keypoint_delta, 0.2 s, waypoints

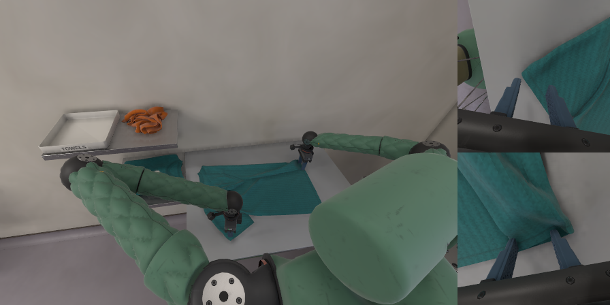R 476 949 935, 0 100 -2, -5 2 100, 50. L 22 895 470, 0 100 0, 6 0 100, 40. Base. Camera 966, 1 67 74, 100 -2 0

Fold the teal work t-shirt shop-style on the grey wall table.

R500504496502498490501500506 B500500500
